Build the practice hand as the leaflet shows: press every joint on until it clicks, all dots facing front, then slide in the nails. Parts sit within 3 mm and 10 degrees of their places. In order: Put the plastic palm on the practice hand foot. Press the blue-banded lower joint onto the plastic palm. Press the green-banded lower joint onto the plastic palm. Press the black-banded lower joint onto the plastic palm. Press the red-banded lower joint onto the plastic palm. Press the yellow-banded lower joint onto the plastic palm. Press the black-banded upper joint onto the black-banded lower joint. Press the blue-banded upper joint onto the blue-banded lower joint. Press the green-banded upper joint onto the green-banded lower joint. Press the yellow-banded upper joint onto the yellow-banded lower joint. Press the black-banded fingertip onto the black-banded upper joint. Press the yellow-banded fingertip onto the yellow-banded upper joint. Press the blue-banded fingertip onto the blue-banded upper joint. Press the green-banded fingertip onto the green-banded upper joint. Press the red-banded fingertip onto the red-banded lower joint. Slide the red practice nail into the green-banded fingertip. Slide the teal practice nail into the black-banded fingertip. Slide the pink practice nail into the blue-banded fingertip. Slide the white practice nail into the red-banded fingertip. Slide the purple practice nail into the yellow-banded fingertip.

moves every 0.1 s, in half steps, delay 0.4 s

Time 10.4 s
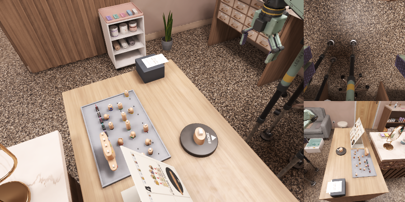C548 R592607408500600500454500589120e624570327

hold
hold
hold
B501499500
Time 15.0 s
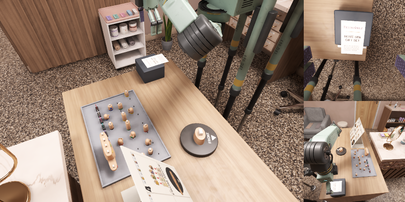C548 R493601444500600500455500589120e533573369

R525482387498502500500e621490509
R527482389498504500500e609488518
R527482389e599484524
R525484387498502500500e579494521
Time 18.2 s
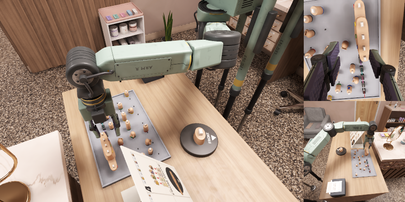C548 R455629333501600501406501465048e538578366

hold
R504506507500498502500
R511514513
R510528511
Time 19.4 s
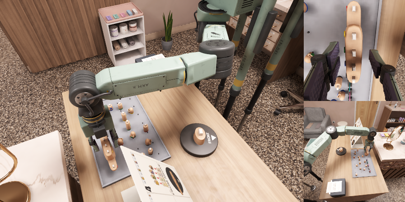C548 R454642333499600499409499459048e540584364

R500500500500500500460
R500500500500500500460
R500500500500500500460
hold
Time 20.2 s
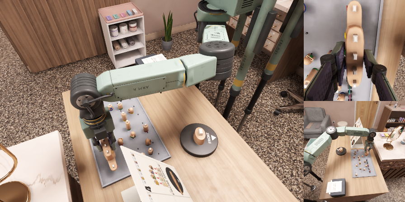C548 R454643333499600499409499459029e540585364

hold
R500480500
R504458501
R522430503500502500500
R546416507500506500500
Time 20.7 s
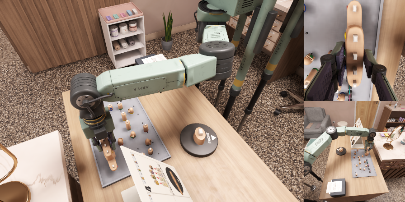C548 R454643333499600499409499459028e540585364

R575426512500510500500
R599446516500512498500
R615470519502516499500e614470507
R617482520502518499500
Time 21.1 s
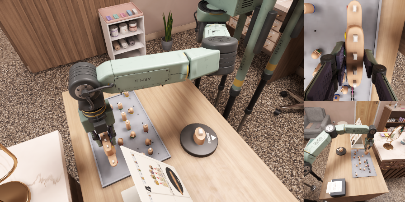C548 R459631334499600499408499461028e544578365

R619490518502518499500
R621492519500520498500
R617492520502520499500
R619492520502520499500
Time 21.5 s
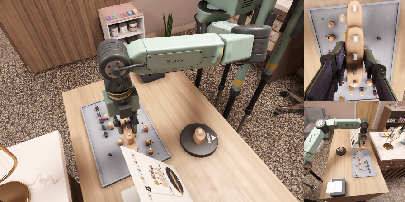C548 R480623338499600499404498471028e566572367

R620492521502518499500
R619492520500518498500
R617492520500518498500
R613494517502516499500e592512555
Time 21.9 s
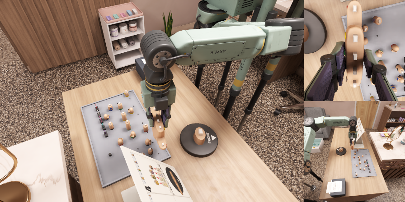C548 R504621342499600499401499484028e590572372

R591502514502512499500
R566508510502508499500
R532510506
hold
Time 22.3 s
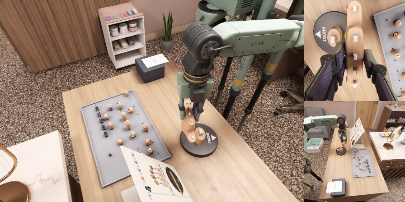C548 R528620346499600499400499496028e610574383

hold
hold
R500514500
R498528500
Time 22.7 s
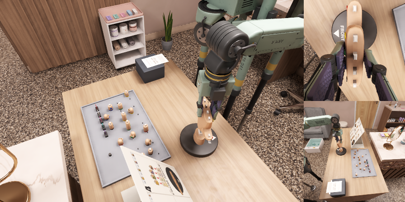C548 R537621347499600500400499500028e616576387

R498534500
R498530500
R500526500
R500526500
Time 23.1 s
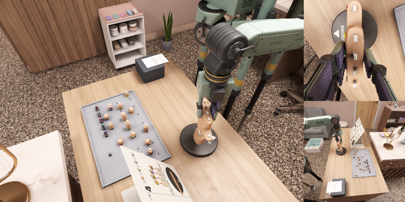C548 R536624347500600500400500500028e617578387

R500530500
R502536500
R502532500
R500528500
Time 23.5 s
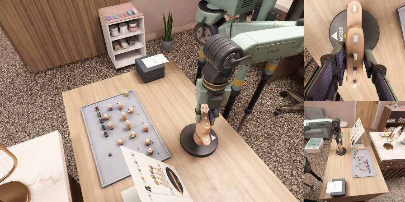C548 R536629347500600500400500500028e617580386

R500512500
R500494500
R500490500
hold
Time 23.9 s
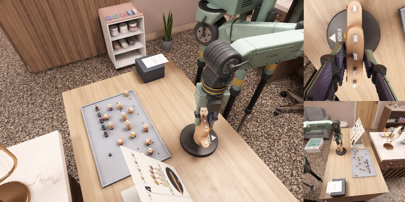C548 R536633347499600499400499500028e618582386

R500490500499500498500
hold
hold
R500494500
R500498500500500500513
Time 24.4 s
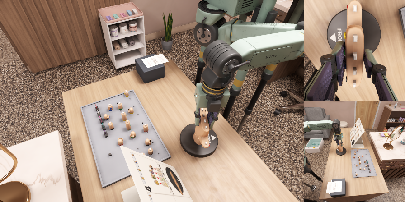C548 R536633347499600500400499500028e618582386

R500500498
hold
hold
hold
hold
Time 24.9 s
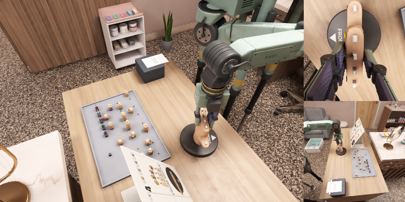C548 R536632347499600500400499500030e618582386

R500498502
R500490502
R500478500
R500462500
R498450500e490468506
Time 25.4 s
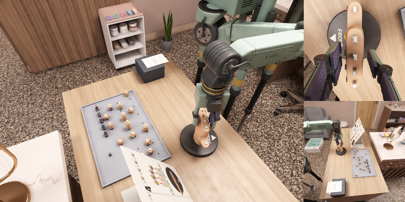C548 R536633347499600500400499500042e618582386

R485448494500498500500e480466497
R468456488500496500483
R439480479500490500500
R414502471500484500500
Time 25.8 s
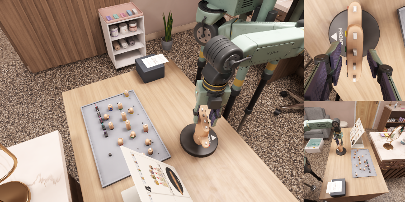C548 R536627347499600500400499500042e617578387

R401518468500482500500
R399524465498480500500
R401526466498480500500
R403526466498480500500
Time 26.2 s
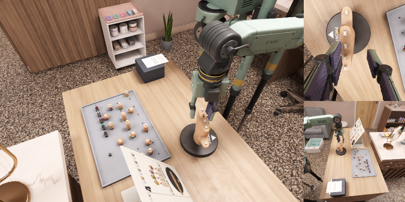C548 R528620344499600500400499495035e607574380

R403532466500480502500
R405540467500480502500
R412552471498482501500
R424560475498486501500
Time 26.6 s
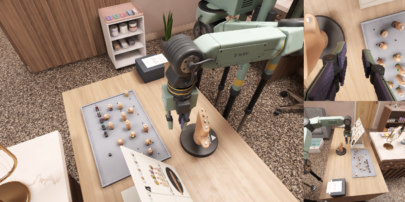C548 R507625337500600500402500481025e588574370

R449560482
R476550490
R493532496
hold
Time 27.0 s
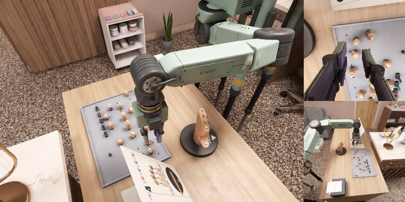C548 R489633331500600500405500469025e570579364

R500502500500498500500
R502500500500498500500
hold
R500502498500502500500
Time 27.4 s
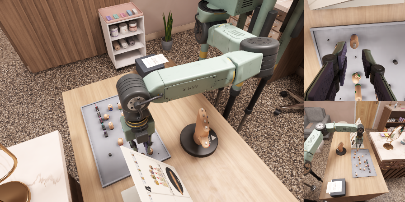C548 R484642329500600500406500467025e568582363

R500520498500508500500
R502540500500514500500
R502546500500512500500
R500538500
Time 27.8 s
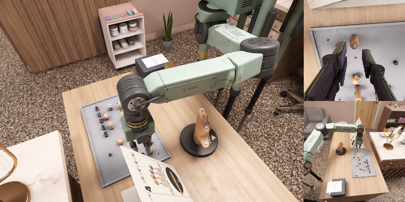C548 R484642329500600500406500466025e568583363

R500526500
R500514500
hold
hold
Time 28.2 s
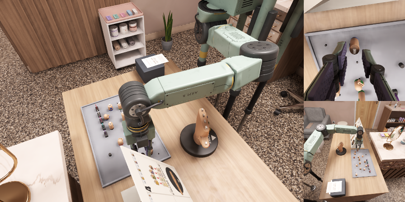C548 R484649329500600500404500473025e568587362

R500500500500500500475
hold
hold
hold
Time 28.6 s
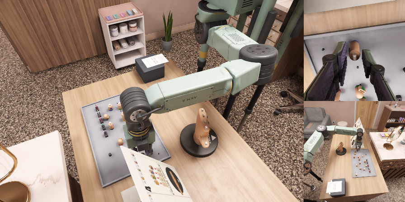C548 R484652329500600500404500473025e569588362

hold
hold
hold
hold
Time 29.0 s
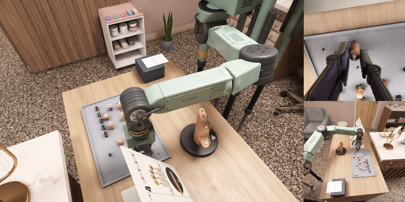C548 R484652329500600500404500473016e569588362

R500484500
R505466503
R522442510500502500500
R545428519500506500500
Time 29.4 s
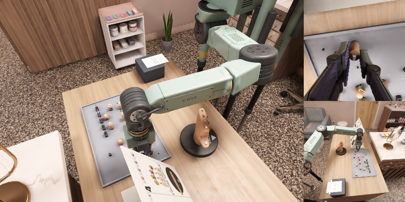C548 R484652329500600500404500473016e569588362

R566426526500510500500e564454526
R578432533502512500500
R584440535502512499500
R586440535502514499500
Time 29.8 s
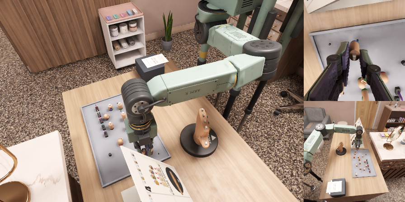C548 R488642331500600499403499475016e573582364

R584444537502516499500
R586442537500516498500
R588442538500516498500
R586440537502514499500e568498541
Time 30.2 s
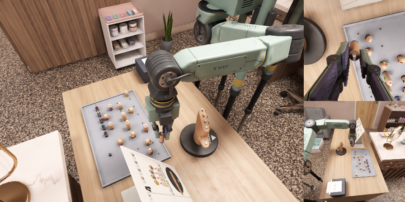C548 R505628338499600499401499483016e589575371

R584442535502514499500
R579448531502512499500
R562466525502508499500
R547484519502506499500
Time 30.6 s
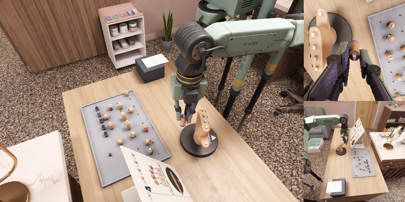C548 R522616345499600499400499494016e605572380

R524496510
hold
hold
hold
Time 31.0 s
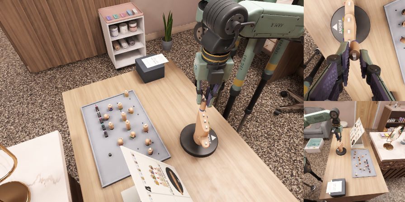C548 R535609351500600500400500501016e614572387

R500520502500502500500
R500538502
R500544502500502500500
R500536500
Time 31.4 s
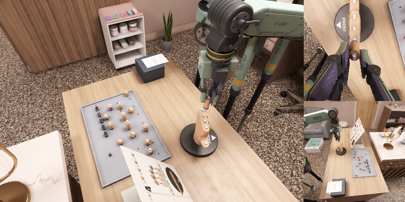C548 R536608351500600500400500501016e615573388

R500528500
R500522500
R500522500
R500526500
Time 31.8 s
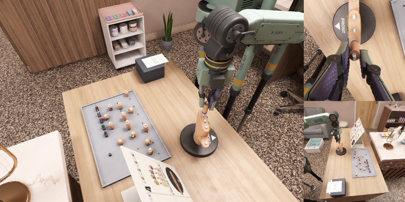C548 R536616352500600500400500502016e617577387

R500526500e504506501
R500522500
R500508500
R500498500
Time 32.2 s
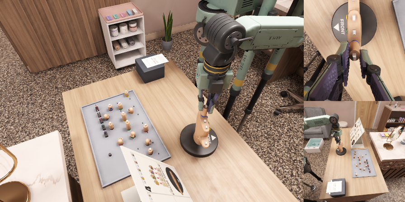C548 R536619352500600499400500502016e617578387

R500496500
hold
hold
R500498500
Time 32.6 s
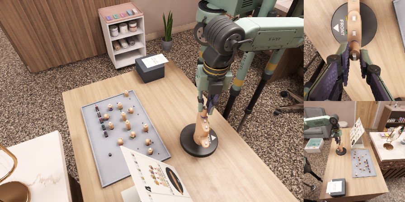C548 R536620352500600500400500502016e617578387

R500500500500500500510
R500500500500500500509
hold
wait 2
R500494500
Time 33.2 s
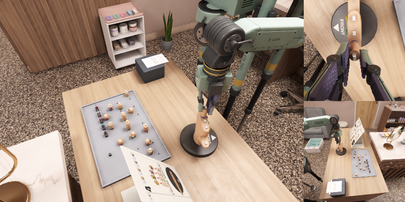C548 R536620352500600500400500502019e617578387

R500484500
R500470500
R498462501
R483458504
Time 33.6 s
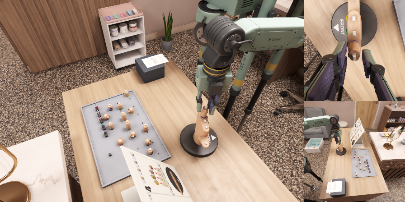C548 R536620352500600500400500502025e617578387

R464466506
R432488508500498500500
R408514513500496500500
R397530516500496500500e427510445
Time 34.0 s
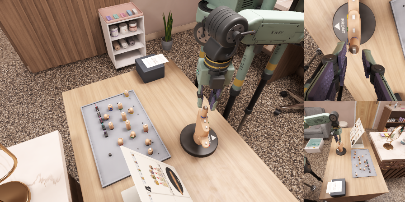C548 R535613352500600500400500502025e615575387

R395536518500496500500e419522442
R397538516500496502500e419514452
R395538516500496502500
R395538518498496501500
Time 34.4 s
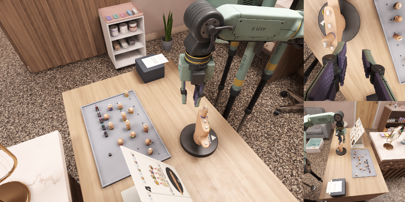C548 R518613354500600500400500500025e603572379

R395538518500496502500
R397542516500496502500
R400548515
R408560513500498502500
